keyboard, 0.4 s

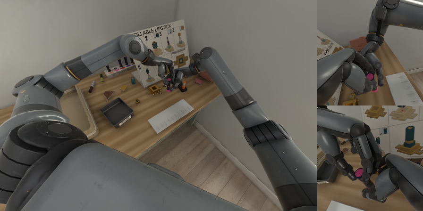R 55 398 413, -53 62 -57, -56 24 79, 17, tips 17 23 124, 26 69 125, 6 45 72, -13 41 63. L 51 348 408, 33 90 -28, -71 4 -70, 14, tips 17 -30 123, 25 -60 125, 6 -62 125, -14 -43 56. Base. Head 22 54. Camera 492, 0 81 59, 100 0 0

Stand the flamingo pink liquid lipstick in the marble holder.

R> d4 r3 w4 ring 0 0 1 L> x14
